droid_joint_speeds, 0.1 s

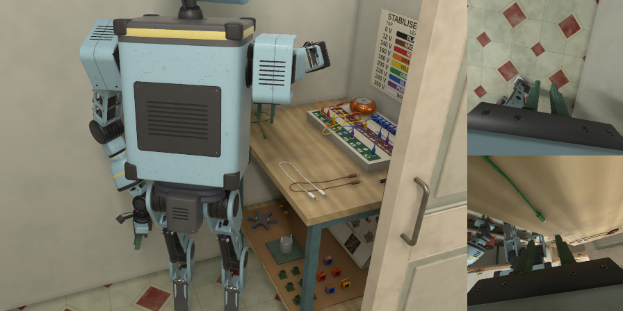R joints 89 21 -111 67 -60 98 -141, 387 -173 896, -71 -5 -71, 7 -100 0, 40. L joints 31 25 -123 63 29 -41 33, 34 288 473, -15 21 -97, 88 47 -4, 20. Torso joints 508. Base. Camera -1183 -372 1682, 84 18 -52, 20 -98 -2

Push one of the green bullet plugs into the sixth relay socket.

[-0.15, -0.13, 0.00, -0.27, -0.01, 0.04, -0.16, 0.64, 0.00, 0.00, 0.00, 0.00, 0.00, 0.01, 0.00, 0.82, 0.000, 0.000, 0.000, 0.00]
